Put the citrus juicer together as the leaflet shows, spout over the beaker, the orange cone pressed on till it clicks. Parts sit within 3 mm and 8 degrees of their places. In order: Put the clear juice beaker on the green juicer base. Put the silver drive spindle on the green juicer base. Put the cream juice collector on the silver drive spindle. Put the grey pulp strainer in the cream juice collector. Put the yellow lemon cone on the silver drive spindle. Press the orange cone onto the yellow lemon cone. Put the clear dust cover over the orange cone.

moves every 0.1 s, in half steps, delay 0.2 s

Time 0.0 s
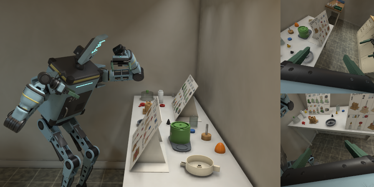C515 R401612657575556535542500409110e318644621 L469584713515555418402499481110e496607802

hold
B501499500
B505496501
B511493502
B517489503
B522486504
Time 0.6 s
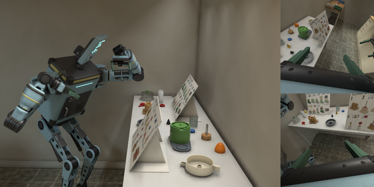C515 R402612655575556535543499410110e320644618 L470584711516554418402499481110e496607799

B527483506
B531480506
B535476507
B539474508
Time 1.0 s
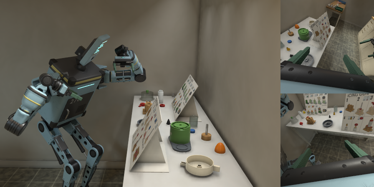C515 R410612643574556536544499410110e328644605 L476584700517555418402499479110e501607789

B543472509
B547469509
B550467509
B553466510
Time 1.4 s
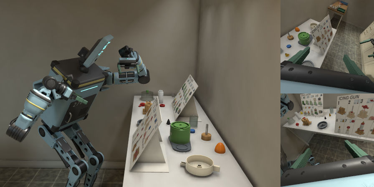C515 R422612623573556538546499411110e341644584 L487584682519554418403499476110e509607772

B555465511
B556463511
B557463511
B557463511
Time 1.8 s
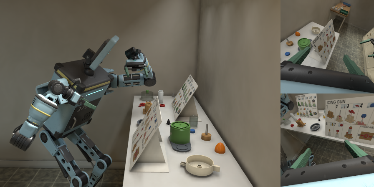C515 R438612599572556540549500413110e358644557 L501584660522555419404499473110e521607751

B558462511
B557462511
B556463511
B555464511
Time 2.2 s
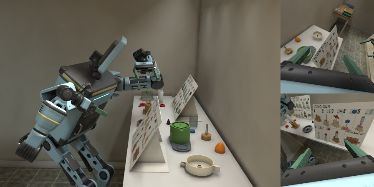C515 R456612574571556543552500415110e377644529 L517584637524555420405499470110e533607728

B553466511
B551468510
B547469509
B544471509
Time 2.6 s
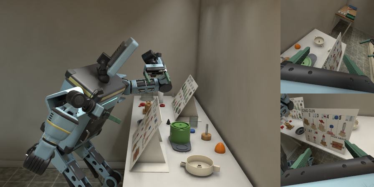C515 R473612551569556545555500416110e396644504 L532584616527555421406499467110e545607708

B541473508
B537476507
B532479506
B527482505
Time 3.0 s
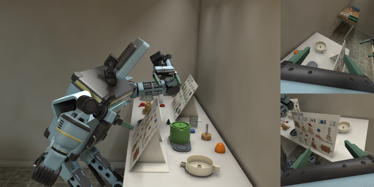C515 R487612534568556547557500418110e411644485 L544584600529555421406499465110e555607693

B522485505
B517488504
B513492502
B507496501
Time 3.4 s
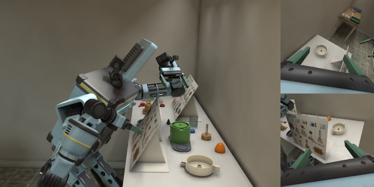C515 R495612524567556548558500419110e420644474 L551584592530555422407499463110e561607684

hold
hold
hold
hold
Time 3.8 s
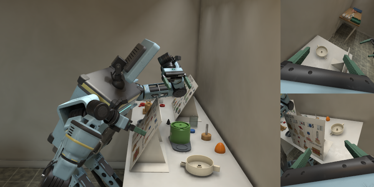C515 R496612523567556548558500419110e421644473 L552584591530555422407499463110e562607683

hold
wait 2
R500498500 L500498500
R500490500e494486500 L500490500e499490501
R500478500e489472499 L499476501e497476503
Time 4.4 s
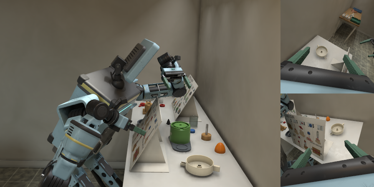C515 R496612523567556548558500419110e421644472 L552584591530555422407499463110e562607683

R499464501e487460501 L497464500e494464502
R499454501499500499500e489450499 L497456500499500499500e494456502
R500446500e489440497 L499446501e493450501
R500442500e488434495 L499440501e493444501
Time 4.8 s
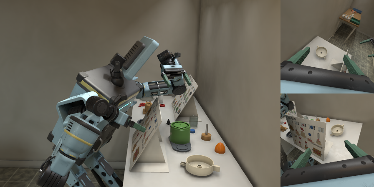C515 R496605523568556548558499419110e419635472 L552578591530554422407499463110e561599683

R499444501e490440498 L499444501e493446501
R499454501e491452502 L499452501e491452505
R500454500501500499500e491454502 L500452500e491452505
R500458500e491458502 L500456500e491456505
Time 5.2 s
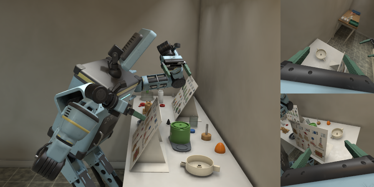C515 R496593523568556548558498419110e417621472 L552565591531554422407499463110e559587684

R499462499e493460504 L497462500500500497500e490462506
R500462500499500499500e493460504 L499462501e488460508
R499464501e493462507 L500464500e487462509
R499460501e490456506 L500460500e485460508
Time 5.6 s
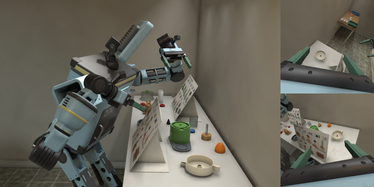C515 R496584523568555548558498419110e415612472 L551556591531554422407500463110e557578685

R500458500e488450505 L500458500e482456510
R501462499e487452506 L500462500e481460512
R500468500e484456509 L503470500e479464513
R501476499501500501500e482462510 L504478499500500503500e478470514
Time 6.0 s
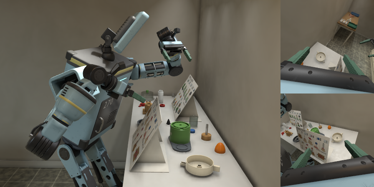C515 R496575523568555548558498419110e413602474 L551547591531554422407500463110e554569687

R503490497501500504500e484472509 L506492498e481484512
R504502499e488486505 L507504496501500501500
L504506499501500501500
hold
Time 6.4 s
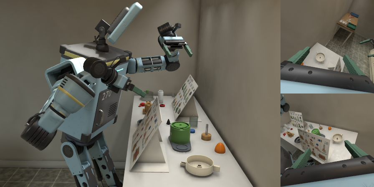C515 R496571523567556548559499419110e409596476 L552543591530554422407499463110e550565689

hold
L497494500
hold
L501498499499498501500
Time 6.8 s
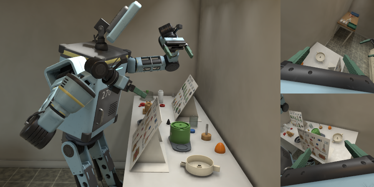C515 R496572523567556548559500419110e409595475 L553544591530555422407499463110e550565689

L506496498496496501500
L511494498494492500500
L519492497493490501500
L523488496489486502500e500496506
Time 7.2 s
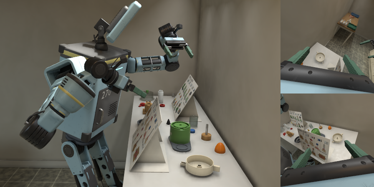C515 R496572523567556548559499419110e409595475 L554544590532553422408497461110e550565689

R500500500 L530486495484484503500e498496510
L536486495481482503500e498498510
L540482497480480502500e497498511
L544482495477478502500e497498511
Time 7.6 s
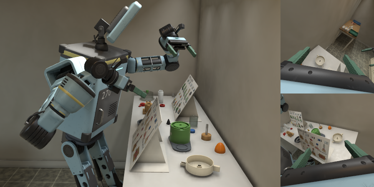C515 R496572523567556548559499419110e410596475 L560541589539547421413491452110e550565691

L546476497473478503500e495498512
L548478500470478503500e496500514
L551472503467478500500e495498515
L551472506466480498500e495500515
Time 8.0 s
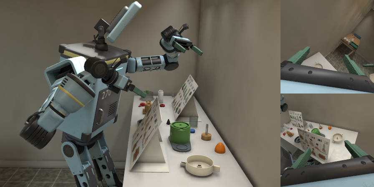C515 R496572523567556548559499419110e410596475 L569537588551533421422480441110e549564694

L548466508465482497500e493498517
L545470508465484497500e493500517
L541468509464488492500e492498521
L536472511465492491500e492500521
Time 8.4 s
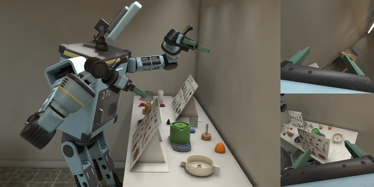C515 R496572523567556548559499419110e410595475 L580531589563512424431464437110e548564697

L528474510466498492500e492502521
L521476511468502491500e490500522
L514484509471508488500e490500525
L508494506477512489500e490502525
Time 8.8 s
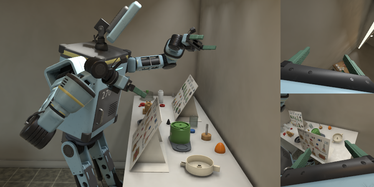C515 R496571523567556548559499419110e409595475 L587525592566488426431453445110e546564702

L500504503481516490500e490502522
L492512500488520492500e489500523
L489530497495524494500e487502525
L486542496500526497500e487502525
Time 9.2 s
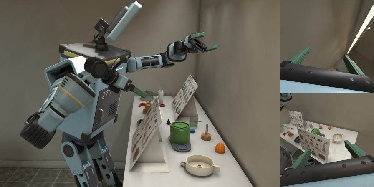C515 R496572523567556548559499419110e410596475 L588524592557471423422451461110e543565707

L487560498507528502500e486502526
L487576498514528506500e486502523
L486588502522524510500e484500525
L490606506529522514500e484502525
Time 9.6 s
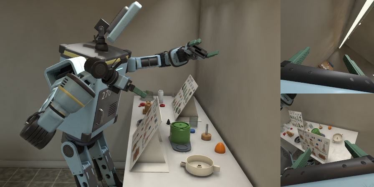C515 R496572523567556548559499419110e410595475 L585536592540473413416452476110e540565713

L494618514533518519500e484502525
L500626524536514522500
L502642536542508527500e483500523
L507644547544502528500e483496523
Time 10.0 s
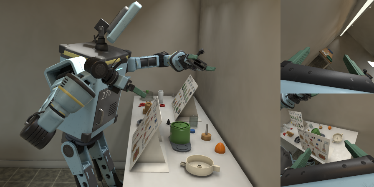C515 R496571523567556548559499419110e409595475 L583558594528496404418447478110e537566718

L511636560547496528500e483496520
L514636570547490528500e483500520
L515632580547484528500e483502520
L516630590547480528500
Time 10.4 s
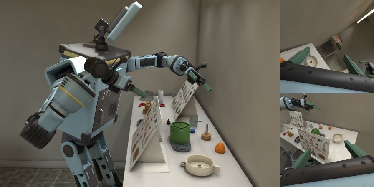C515 R496571523567556548559499419110e409595475 L585590605525534409430441459110e533566723

L518616599544476525500
L517608606543472521500
L515596607540468518500
L515584607537466515500
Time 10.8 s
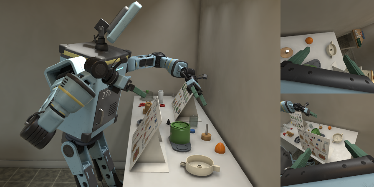C515 R496572523567556548559499419110e410596475 L589617626528567431451448430110e529567727

L512574607536466513500
L510564604533468510500
L510552601532468506500
L507544595530470503500e490498509
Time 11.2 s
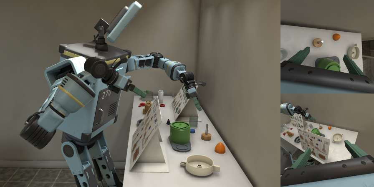C515 R496572523567556548559499419110e410596475 L592635650534585460476467409110e526568730

L505536587525472501500e491496508
L504526577521474500500e491498508
L502522568518478500500
L501516558516480499500
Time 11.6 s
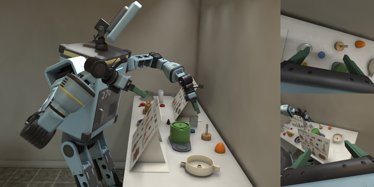C515 R496572523567556548559499419110e410596475 L593644670538592486498486401110e524568732

L500512548514484498500
L501508537511488498500
L501506526507490499500
L501504516504494499500
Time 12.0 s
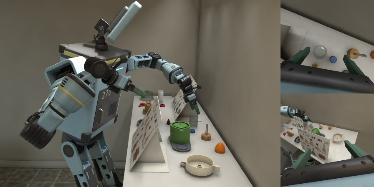C515 R496572523567556548559499419110e410596475 L593647682540592502512497401110e522569734

hold
L499500501
hold
hold
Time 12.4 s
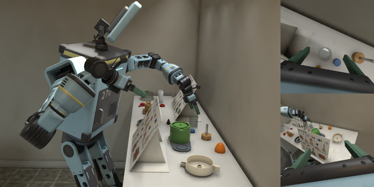C515 R496572523567556548559499419110e410596475 L593648685540591506515500401110e522569734

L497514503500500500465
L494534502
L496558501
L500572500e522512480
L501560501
